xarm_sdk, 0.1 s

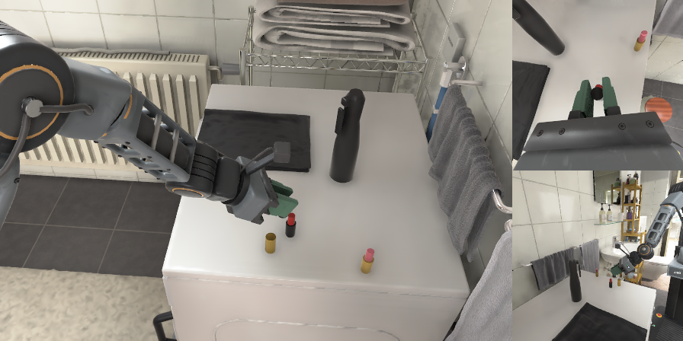R 526 -309 952, 43 -67 -60, -85 -53 -1, 18. Camera -19 -416 1551, 70 20 -69, 28 -96 0
arm.set_servo_cartesian([525.9, -309.5, 951.7, -178.7, -52.9, -59.2])
arm.set_gripper_position(159)

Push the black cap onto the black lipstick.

arm.set_servo_cartesian([531.9, -316.6, 950.5, -178.7, -52.8, -59.2])
arm.set_gripper_position(0)
